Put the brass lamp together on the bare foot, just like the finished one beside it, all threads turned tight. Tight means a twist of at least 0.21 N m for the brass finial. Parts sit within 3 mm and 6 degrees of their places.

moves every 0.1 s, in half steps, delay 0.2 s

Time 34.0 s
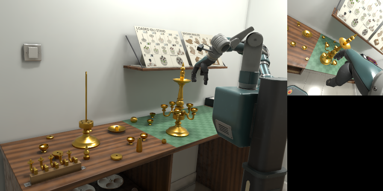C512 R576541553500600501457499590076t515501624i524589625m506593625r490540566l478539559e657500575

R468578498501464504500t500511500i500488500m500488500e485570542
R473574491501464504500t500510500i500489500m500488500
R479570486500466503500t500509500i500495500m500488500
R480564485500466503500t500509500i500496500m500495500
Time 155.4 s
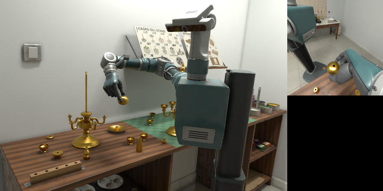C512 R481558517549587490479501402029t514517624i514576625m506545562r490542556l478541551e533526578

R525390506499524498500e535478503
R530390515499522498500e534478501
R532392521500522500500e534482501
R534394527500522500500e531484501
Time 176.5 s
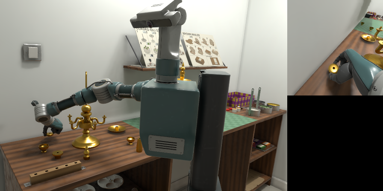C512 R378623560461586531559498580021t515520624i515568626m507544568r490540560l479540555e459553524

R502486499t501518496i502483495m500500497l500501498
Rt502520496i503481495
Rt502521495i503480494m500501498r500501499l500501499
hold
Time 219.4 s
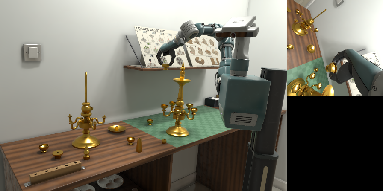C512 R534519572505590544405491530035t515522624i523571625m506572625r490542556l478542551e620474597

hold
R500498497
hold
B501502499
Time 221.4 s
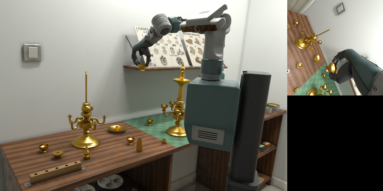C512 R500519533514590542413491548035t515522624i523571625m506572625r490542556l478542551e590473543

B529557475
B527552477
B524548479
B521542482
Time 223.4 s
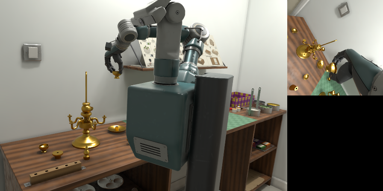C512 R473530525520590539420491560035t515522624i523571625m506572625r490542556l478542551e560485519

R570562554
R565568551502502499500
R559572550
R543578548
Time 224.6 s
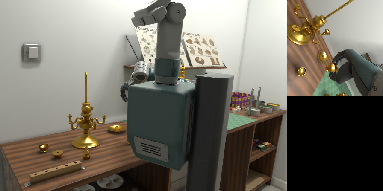C512 R487571554521589540421492560035t515522624i523571625m506572625r490542556l478542551e575552536

R465516507
R450518511500502500500
R423524515
R403528513
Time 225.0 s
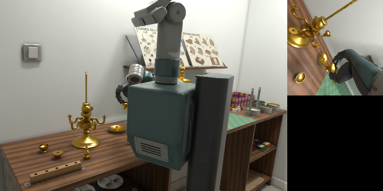C512 R481575557520590540421491561035t515522624i523571625m506572625r490542556l478542551e568559538

R399526508
R418518503
R446514499
R475510497
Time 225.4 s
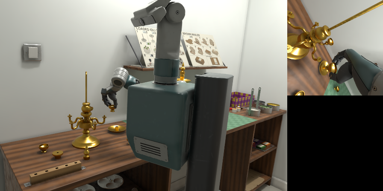C512 R461580560521590539421492561035t515522624i523571625m506572625r490542556l478542551e546573539

R492506496
R498502497
hold
hold
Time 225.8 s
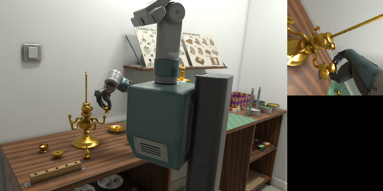C512 R455582560521589540421491561035t515522624i523571625m506572625r490542556l478542551e538576538

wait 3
R502498499
hold
hold
R502500496
R497502487501500502500
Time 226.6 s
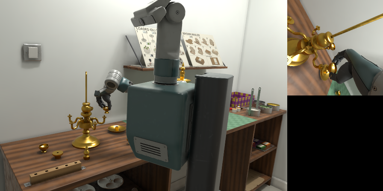C512 R455583560521589540421491561035t515522624i523571625m506572625r490542556l478542551e538576538

R493504478502500503500
R491504476502500503500
R494502482504500502500
R497500490
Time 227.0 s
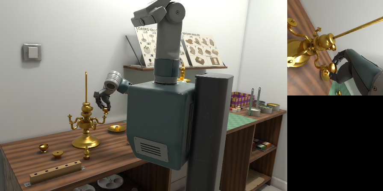C512 R454584557519589540421490561035t515522624i523571625m506572625r490542556l478542551e538577538

hold
R500504500
R501508504
R501508504
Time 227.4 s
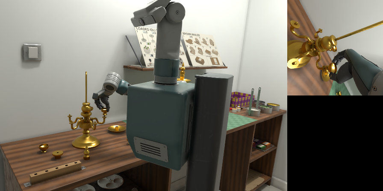C512 R453584556519589542421488561035t515522624i523571625m506572625r490542556l478542551e537578537

R502508503
R500512500
R500512497
hold
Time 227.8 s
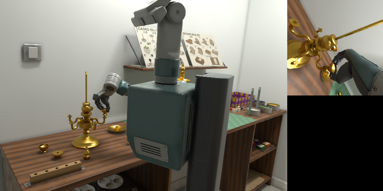C512 R453585557519589542421488561034t514522624i523571625m506572625r490542556l478542551e537578537

R502512496
Rt506520495i499489498r500501499
hold
R500508497
R502498499
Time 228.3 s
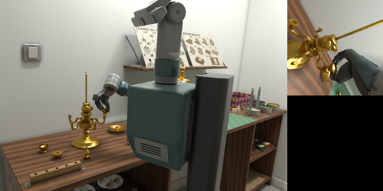C512 R453585557518589542422487561034t513523624i523571625m506572625r490543556l478542551e538578537

R504486502
R512486509
R518490514
R516494510
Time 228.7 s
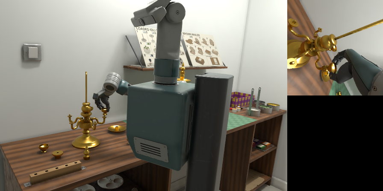C512 R454584558519589542421488561035t517522624i524571625m506572625r490543555l478542551e537578537

R509496505
hold
hold
R500498497
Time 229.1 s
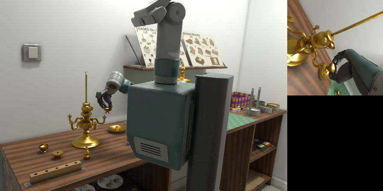C512 R456583560519589542421488561035t517522624i524571625m506572625r490543555l478542551e540577538

Rt501520495
R499498496
R493500485503500498500
R486502476505500496500
R485502474505500496500
R490500480505500496500
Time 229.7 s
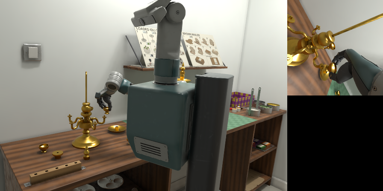C512 R455584559520588543421488561035t516522624i524571625m506572625r490543555l478542551e540577538

R496498488
R497500492t500520495
R499504498
R500508503
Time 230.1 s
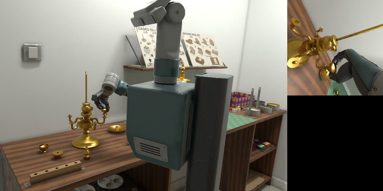C512 R453584556522587545421489560035t516522624i524571625m506572625r490543555l478542551e535578537

R501508504
R501508504
R500510500
R500510497
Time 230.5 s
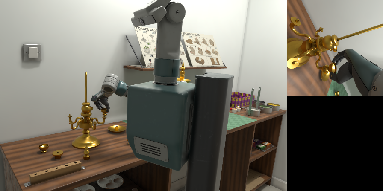C512 R453585557521587545421488560034t514522624i524571625m506572625r490543555l478542551e536578537

R501510494t505519496m500488496
hold
hold
R503496498t506519495
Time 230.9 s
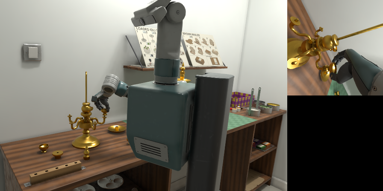C512 R453585557521587545421488560034t513523624i524571625m506572626r490543555l478542551e536579537

R504486499
R510486510
R517490515
R517494512
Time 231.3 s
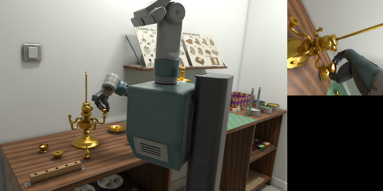C512 R453584557522587545421489560034t516522624i524571625m506572625r490543555l478542551e536578537

R509496505
hold
R500498497
hold
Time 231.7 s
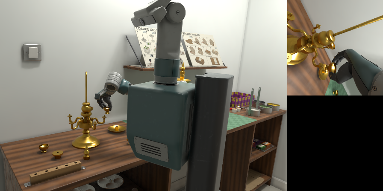C512 R456583560522587545421489560034t517522624i524571625m506572625r490543555l478542551e539577538

Rt501520495m500490496
R499498496
R492500486503500500500
R486502476504500499500
R485502474503500498500
R490500480503500498500
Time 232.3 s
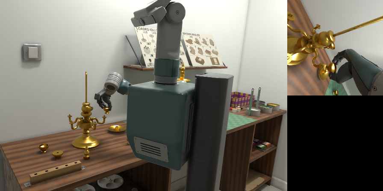C512 R455583560522586545421488560034t516522624i524571625m506572625r490543555l478542551e538577538

R493500488
R498500494
R500504500t500520495m500489496
R500508503
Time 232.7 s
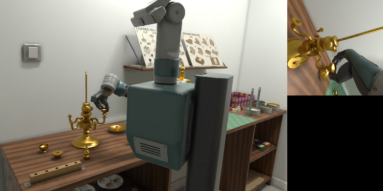C512 R453584556523585547421488560034t516522624i524571625m506572625r490543555l478542551e534579537

R501508504
R502508503
R503510500
R500512497
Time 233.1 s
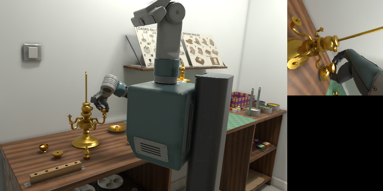C512 R453585557523585547421488560034t514522624i524571625m506572626r490543555l478542551e535579537

Rt505519495
hold
hold
R503496498t507519496
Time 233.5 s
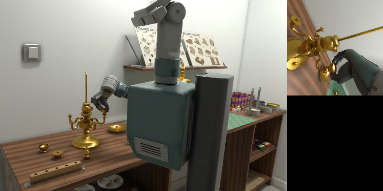C512 R452585557522585548421487560034t512523624i524571625m506573626r490543555l478542551e535579537

R506486501
R512486509e513484507
R517490515
R516494510
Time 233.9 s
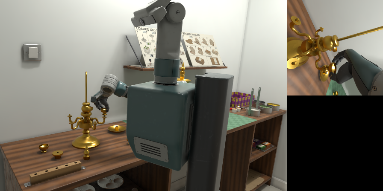C512 R453584557523585547421488560034t516522624i524571625m506572625r490543555l478542551e535579537

R509496505t500520495
hold
hold
hold
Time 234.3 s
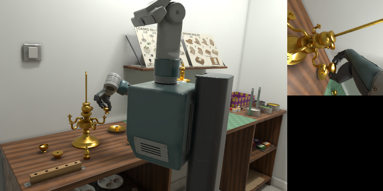C512 R456583560523585547421488560035t517522624i524571625m506571625r490543555l478542551e538576538

hold
R493500485502500499500
R487504474
R487504477
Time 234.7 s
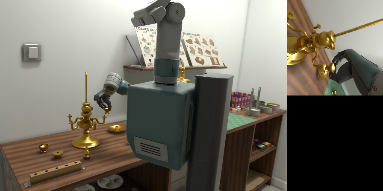C512 R455583560523585547421488560034t516522624i524571625m506572625r490543555l478542551e538576538

R495500487
R500502497
R501506504
R501508507
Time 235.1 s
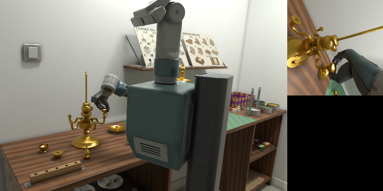C512 R453584556523585547421488560034t516522624i524571625m506572625r490543555l478542551e535578537

R500508503
R502510499
R502512496
R502512496
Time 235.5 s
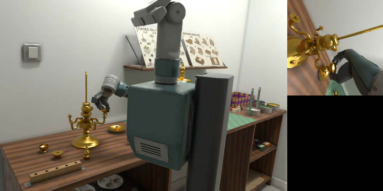C512 R453585558523585548421488560034t514522624i524571625m506572626r490543555l478542551e536578537

hold
hold
R500498497
R503486500t506519496m500488495
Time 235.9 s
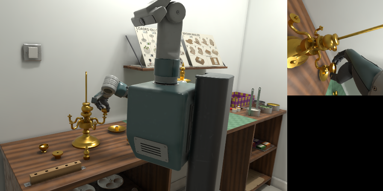C512 R453585558523585548421487560034t513523624i524571625m506572626r490543555l478542551e536578537

R512486509
R520490515
R517494512
R509496505t500520495
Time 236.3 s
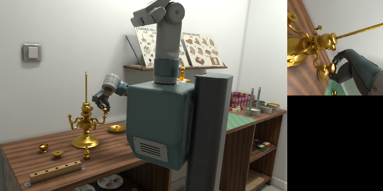C512 R454584559523585547421488560035t517522624i524571625m506571625r490543555l478542551e536577538

hold
hold
R495498484
R488496471
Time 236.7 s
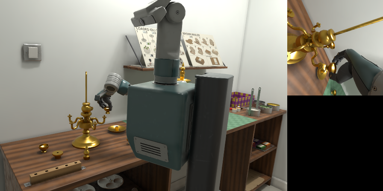C512 R456583561523585547421488560035t516522624i524571625m506571625r490543555l478542551e539576538

R485496468
R489498473
R494498482
R497498490
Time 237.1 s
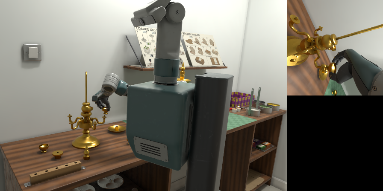C512 R454583556523585548421488560035t516522624i524571625m506571625r490543555l478542551e536577538

R499502498
R501506504
R502508506
R502508503
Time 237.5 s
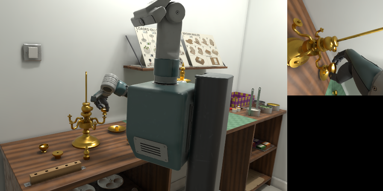C512 R453584555523585547421488560035t516522624i524571625m506571625r490543555l478542551e534578537

R500506497
R499506493
hold
hold
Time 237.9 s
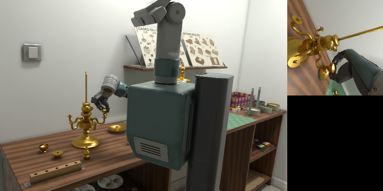C512 R453585556523585548421488560035t515522624i524571625m506572625r490543555l478542551e535578537

R502506496
hold
hold
R499500496
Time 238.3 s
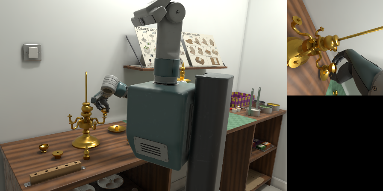C512 R453585556523585548421487560034t514522624i524571625m506572625r490543555l478542551e535579537

R498496494
hold
hold
R501500494
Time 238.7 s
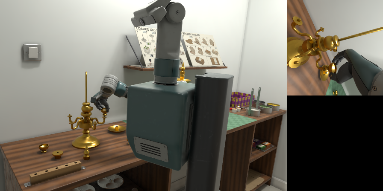C512 R453585556523585548421488560035t515522624i524571625m506572625r490543555l478542551e534579537

hold
hold
R503500498
R502500499
hold
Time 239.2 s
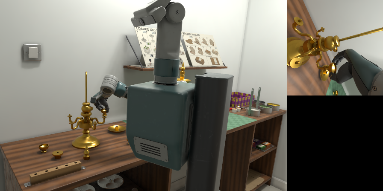C512 R453585555523585547421488560035t515522624i524571625m506572625r490543555l478542551e534579537

R499498498
R498500497
R499502496
R502502496
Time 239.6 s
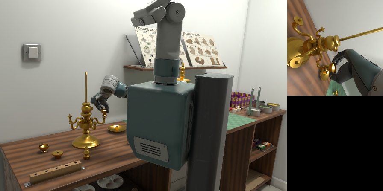C512 R453585556523585547421488560035t515522624i524571625m506572625r490543555l478542551e535579537

Rm500489497
hold
hold
hold
